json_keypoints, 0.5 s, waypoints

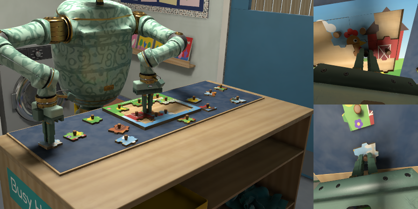R 483 -494 35, 0 -1 -100, 99 10 0, 11. L 492 -59 38, 0 0 -100, -35 -94 0, 11. Base. Camera 1514 -1017 560, -67 66 -34, 70 72 3
{"right": {"points": [483.1, -493.6, 155.1, 467.6, -496.0, 35.1, 498.8, -492.8, 35.1]}, "left": {"points": [491.8, -58.5, 158.0, 486.4, -73.6, 38.0, 497.5, -44.2, 37.9]}, "base": [0.0, 0.0, 0.000]}

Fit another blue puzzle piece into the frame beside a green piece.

{"right": {"points": [484.1, -452.9, 203.0, 474.4, -452.5, 83.0, 494.3, -454.8, 83.0]}, "left": {"points": [492.1, -59.4, 160.6, 483.8, -82.5, 40.6, 500.8, -37.2, 40.5]}, "base": [0.0, -0.1, 0.000]}
